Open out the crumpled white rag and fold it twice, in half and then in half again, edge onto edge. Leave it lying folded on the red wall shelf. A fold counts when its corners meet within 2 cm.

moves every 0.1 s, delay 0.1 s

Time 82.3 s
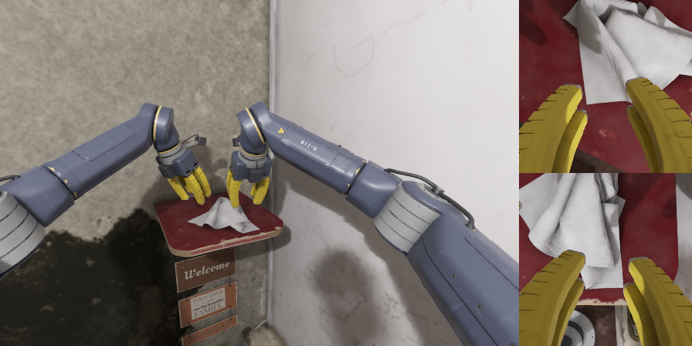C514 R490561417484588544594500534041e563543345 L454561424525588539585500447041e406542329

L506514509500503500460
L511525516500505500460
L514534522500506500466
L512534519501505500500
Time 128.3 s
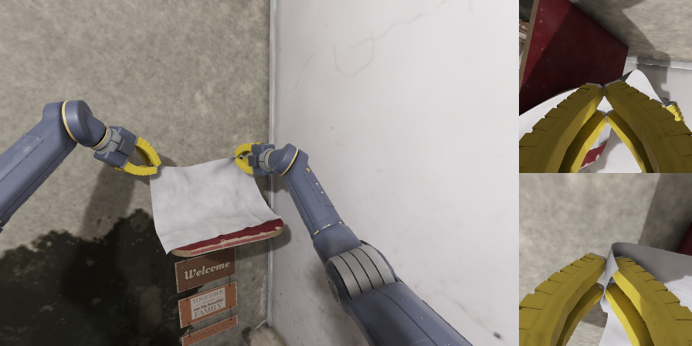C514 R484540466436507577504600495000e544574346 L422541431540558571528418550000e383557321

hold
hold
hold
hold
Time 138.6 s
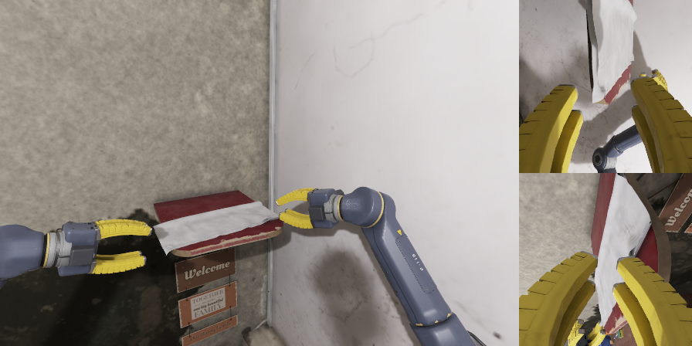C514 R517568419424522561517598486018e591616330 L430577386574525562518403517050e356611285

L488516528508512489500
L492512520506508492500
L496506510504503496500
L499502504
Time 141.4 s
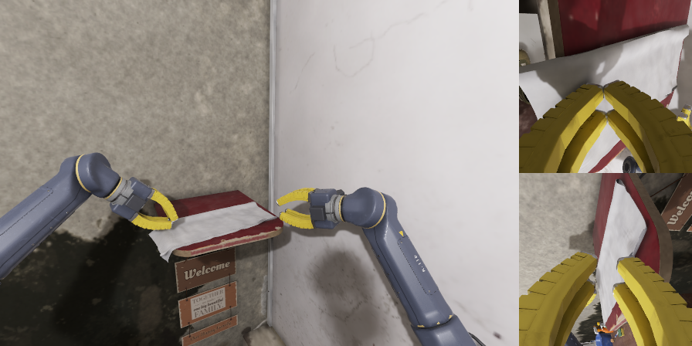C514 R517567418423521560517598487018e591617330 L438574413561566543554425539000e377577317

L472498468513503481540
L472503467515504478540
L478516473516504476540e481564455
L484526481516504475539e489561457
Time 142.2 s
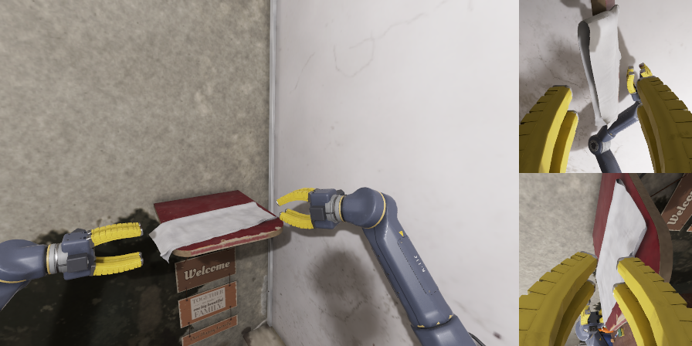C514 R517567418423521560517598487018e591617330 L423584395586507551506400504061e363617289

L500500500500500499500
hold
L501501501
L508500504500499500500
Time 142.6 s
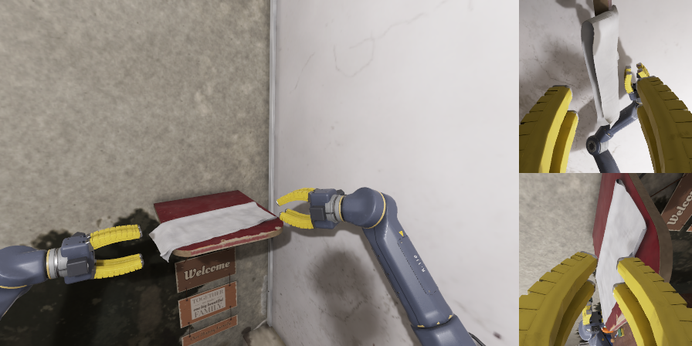C514 R517567418423521560517598487018e591617330 L423585396586505551504400503061e364620288

L517501509501498499500
L524501513501497499500
L526501514
L522497512
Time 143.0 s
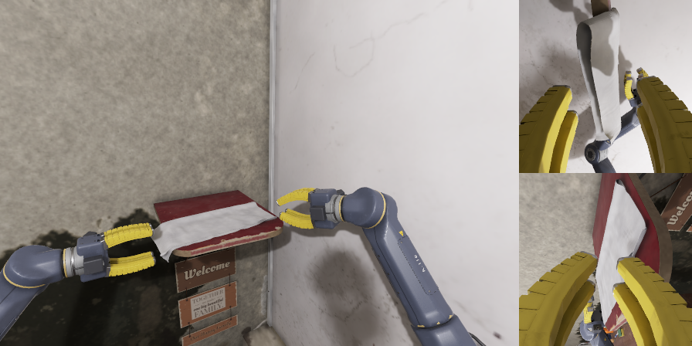C514 R517567418423521560517598487018e591617330 L431585400584504554503400502061e368621291

L515494509
L505490502
L496487497
L491485496
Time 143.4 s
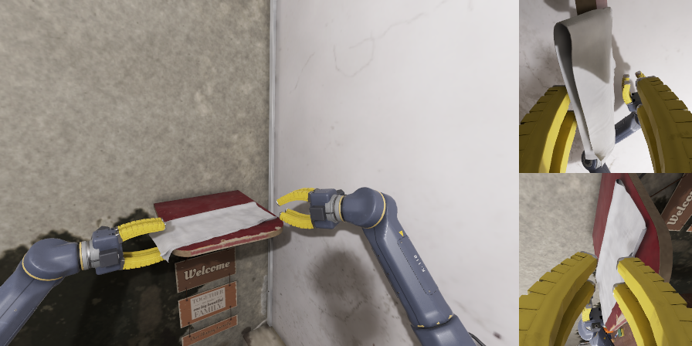C514 R517567418423521560517598487018e591617330 L436582402584504554503400502061e371620295

L492485496500500499492
L495488497
L498491499500500500478
hold
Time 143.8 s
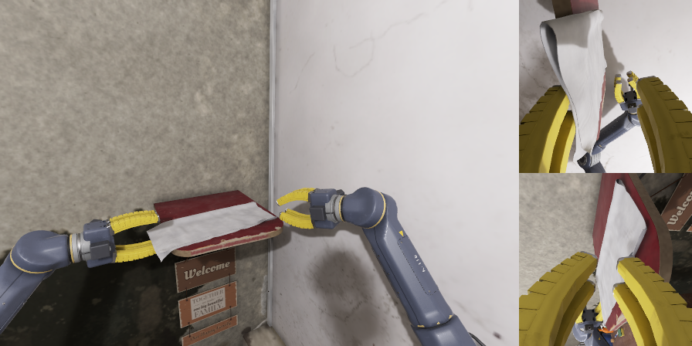C514 R517567418423521560517598487018e591617330 L433576401584503554503400502061e369617295

L502501501500500500466
L502505501
L502506501500500500475
L502507501
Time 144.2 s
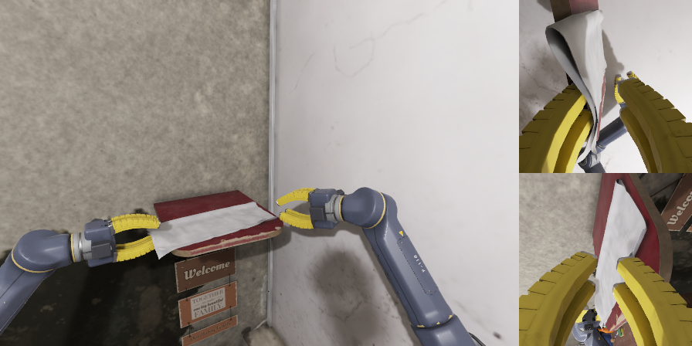C514 R517567418423521560517598487018e591617330 L433577401584504554503400502024e369617295

L502507501500500500480
L501506501
L501505501
hold
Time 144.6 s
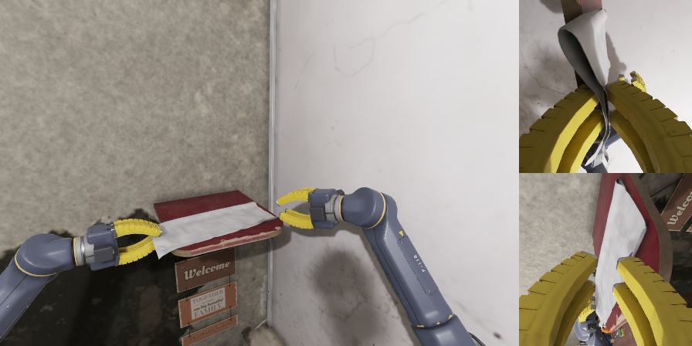C514 R517567418423521560517598487018e591617330 L434579401584504554503400502001e369618295

hold
L500500500
hold
hold
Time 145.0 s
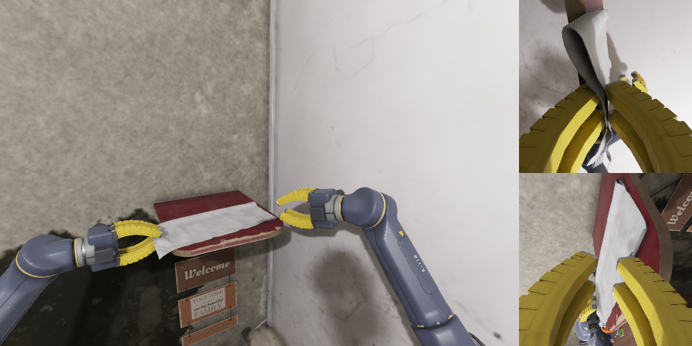C514 R517567418423521560517598487018e591617330 L434580402584504554503400502001e370619295

hold
hold
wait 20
L498498498500500501500
L494496496499500501500
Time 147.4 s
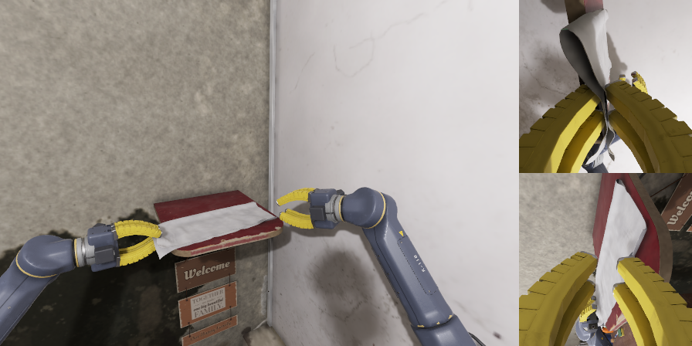C514 R517567418423521560517598487018e591617330 L434580401584504554503400502001e370619295

L488494492498500502500
L482494489498500503500
L477494485498500504500
L473495482498500504500
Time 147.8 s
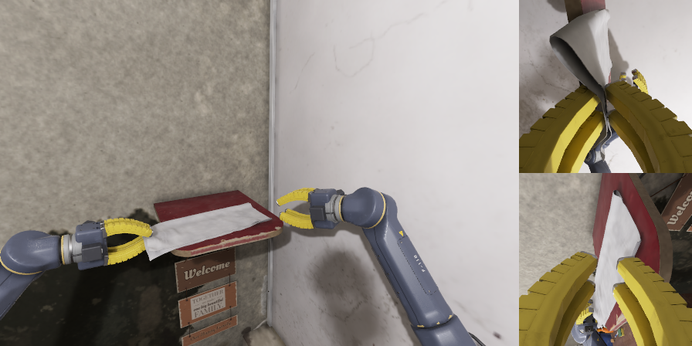C514 R517567418423521560517598487018e591617330 L428578398584508554506400504001e365616293

L470496480498500503500
L470497480498501503500
L471498481498501503500e483491482
L474497483498500503500e485492484
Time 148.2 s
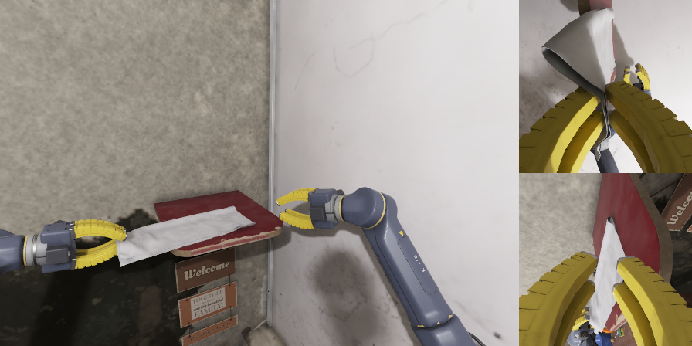C514 R517567418423521560517598487018e591617330 L416576390583514554511401507001e356611285

L480498487498500503500
L487499492
L494500497
hold
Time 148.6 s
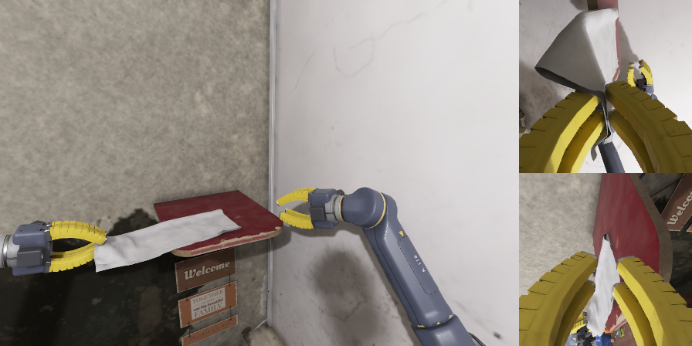C514 R517567418423521560517598487018e591617330 L408575385583517553515402509001e351608279

hold
hold
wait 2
L502495501498500503500
L505490503496500506500
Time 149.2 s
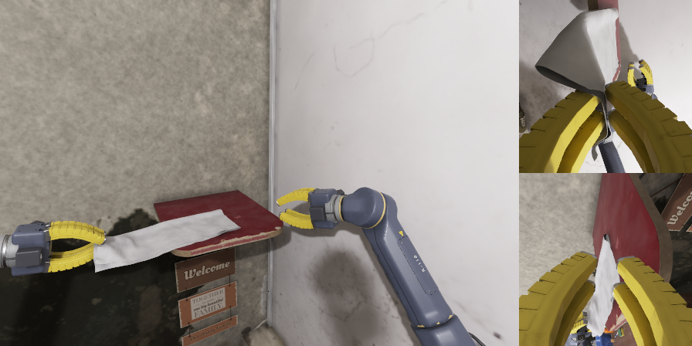C514 R517567418423521560517598487018e591617330 L408575385583518553515402510001e351608279

L510481506494500510500
L515475510491500514500
L519469513489500517500
L523468515488500518500
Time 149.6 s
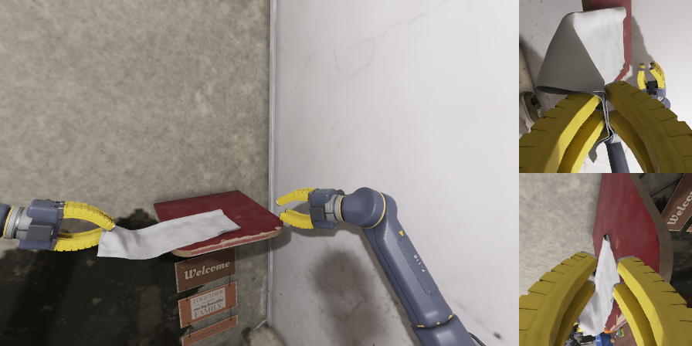C514 R517567418423521560517598487018e591617330 L413567388578536550531407520001e351596286

L527471517489500517500
L530475519490499517500
L533480522490499516500
L536484524490500515500
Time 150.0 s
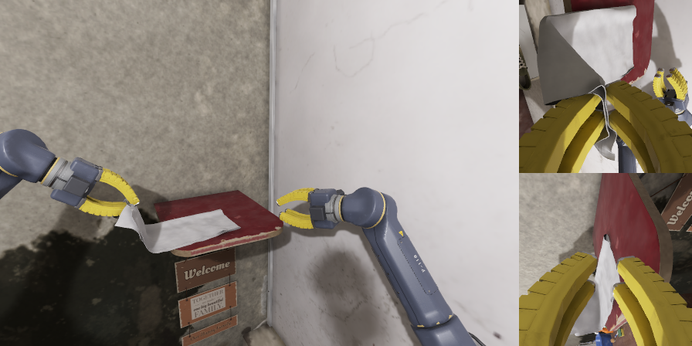C514 R517567418423521560517598487018e591617330 L425555396566562542552421533001e359571303

L538489524491500514500
L538494524493499513500
L536501523494499511500
L535507523495500509500
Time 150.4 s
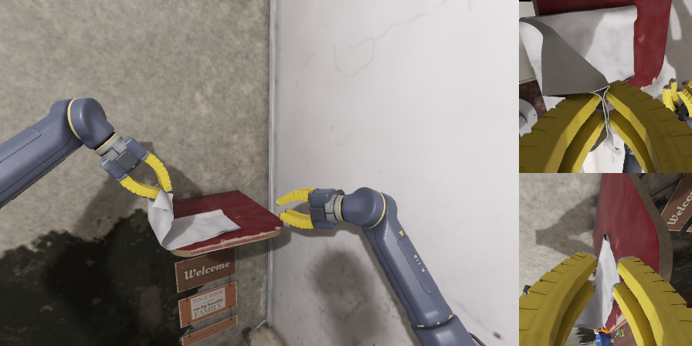C514 R517567418423521560517598487018e591617330 L441551406552578533566438543001e378551317

L535512523496500508500
L535514522496500507500
L533516521497500506500
L530517520498499505500
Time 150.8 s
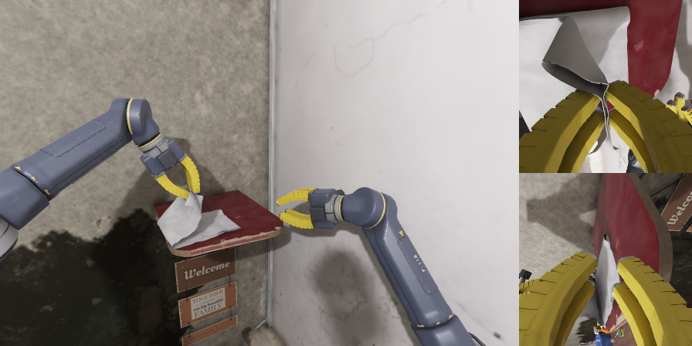C514 R517567418423521560517598487018e591617330 L455556415543586527572449546001e397543326

L524519517499499503500
L520522513
L516524511
L514525510501500499500
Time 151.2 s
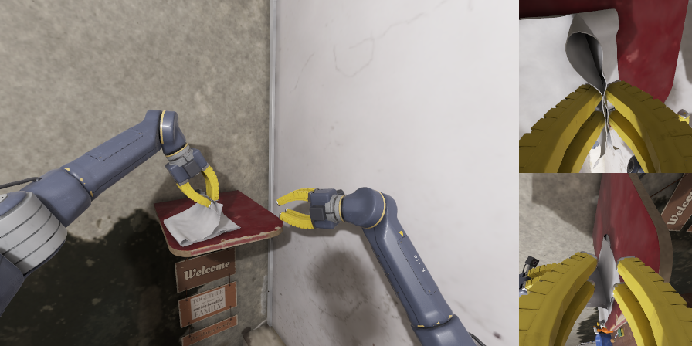C514 R517567418423521560517598487018e591617330 L465565422540588526574452548001e412543331

L514523509501500498500
L512522508
L509516506501500499500
L507511504
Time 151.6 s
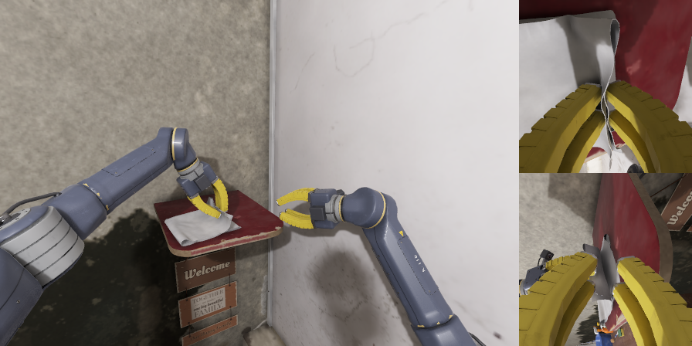C514 R517567418423521560517598487018e591617330 L471574425542587526573451547001e416550333

hold
hold
L500500500
hold
hold
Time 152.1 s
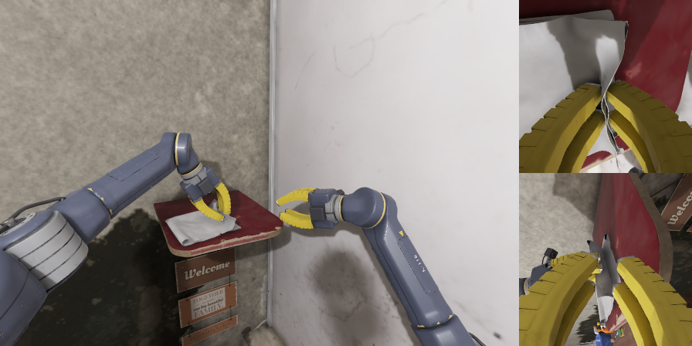C514 R517567418423521560517598487018e591617330 L472576426542587527573450547001e417552334

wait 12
L500499500
L500498500500500500513
L500496500500500499500
L500495501501500499522
L502495502501500498500
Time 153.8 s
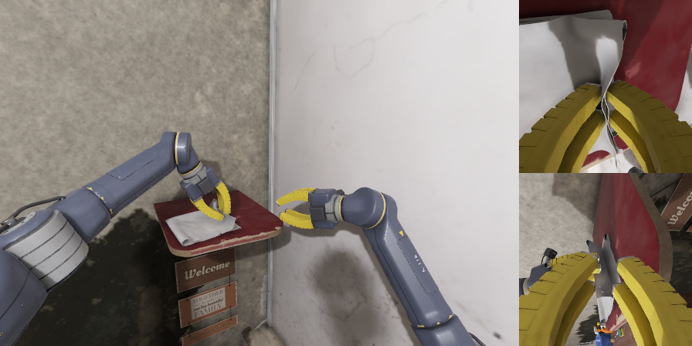C514 R517567418423521560517598487018e591617330 L472576426542586527573450547001e417551334

L505496503502500497526
L510497505503500496500
L513498509504500494500
L518498511505500491500e507515503
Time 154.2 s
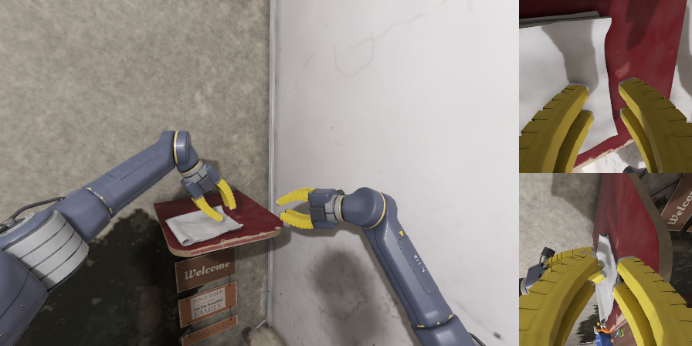C514 R517567418423521560517598487018e591617330 L474574427546584530571446545028e418552334

L519498512506500491500
R500499500 L517494510507500492500
R500498500500500501509 L512489506508500495507
R500495500 L500482497508499502500
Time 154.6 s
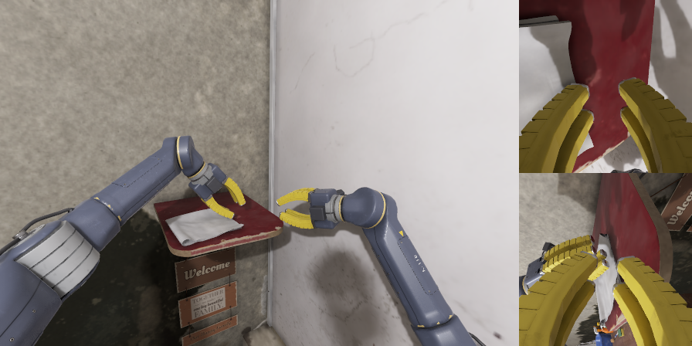C514 R517567418423521560517598487018e591617330 L482572432555575536564434540028e420557335

R500494500500500500519 L489476487507499509518
R500491500 L482470479506500514500
R500491500500500500518 L478468477506500517521
R500492500 L477469477505500517500
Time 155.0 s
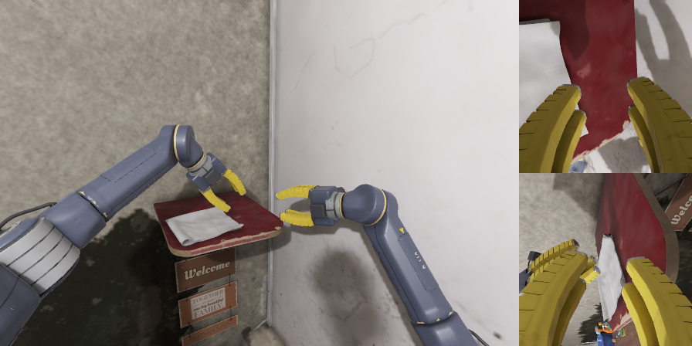C514 R517565418423521560516598487038e591615331 L479563428547576544570437534047e412553333

R500493500 L479472478505500516500
R500494500 L484478483503500513500
R500496500 L490486489502500509500
R500498500 L495493495
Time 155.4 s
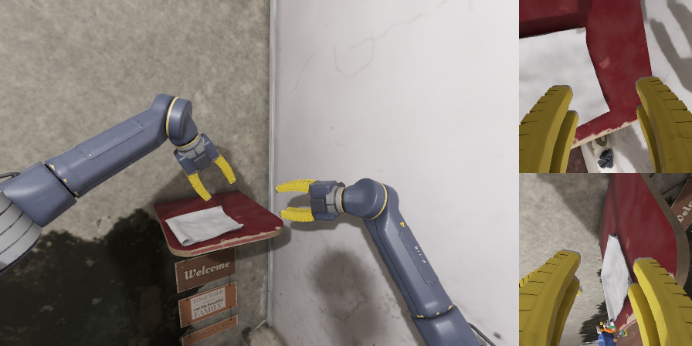C514 R517562418423521560516598487051e591613332 L470551419529581551582452530060e405540328

hold
hold
hold
hold
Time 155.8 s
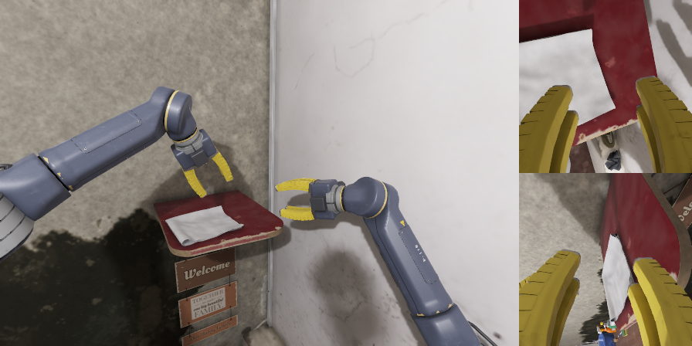C514 R517561418423521560516598487051e591612332 L469549417526582551584455529060e404538327

hold
R500499500500500500508
R500499500500500500524
R500498500
R500497500500500500540
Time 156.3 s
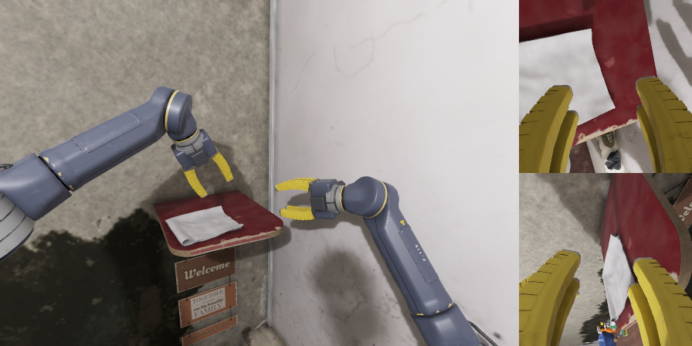C514 R517561418423521560516598487051e591612332 L469549418526582551584455529060e404538327

R500497500500500500539
R500497500500500500536
hold
R500498500
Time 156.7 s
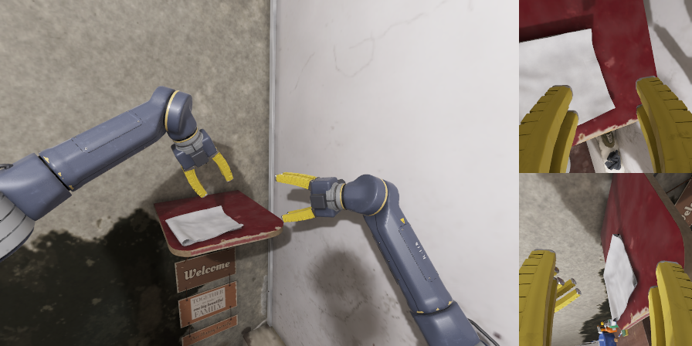C514 R517559418423521560516598487097e591611333 L469549418526582551584455529060e404538327

hold
hold
hold
hold
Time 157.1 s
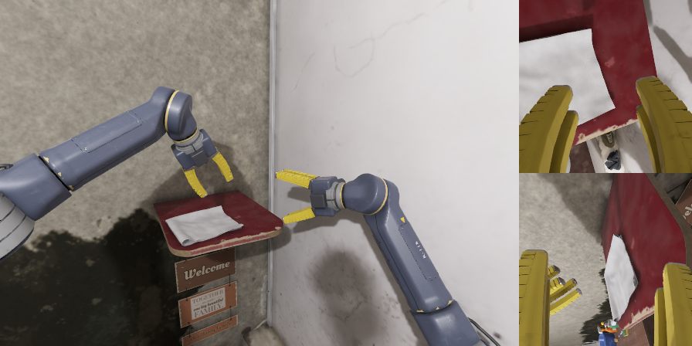C514 R517559418423521560516598487100e591611333 L469549418526582551584455529060e404538327

hold
hold
hold
hold
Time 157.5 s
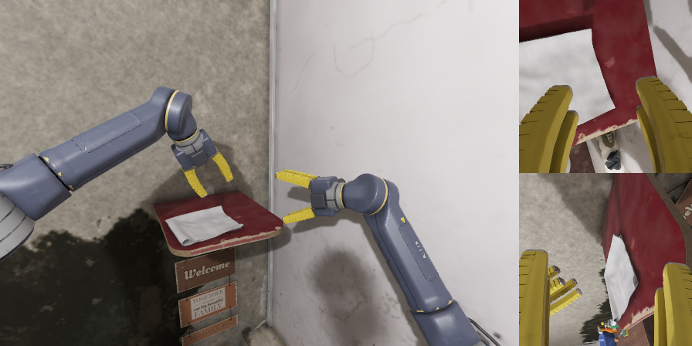C514 R517559418423521560516598487100e591611333 L469549418526582551584455529060e404538327

hold
hold
hold
hold
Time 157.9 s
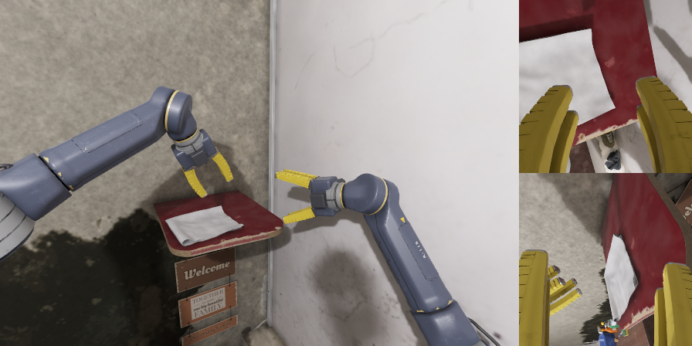C514 R517559418423521560516598487100e591611333 L469549418526582551584455529060e404538327

done
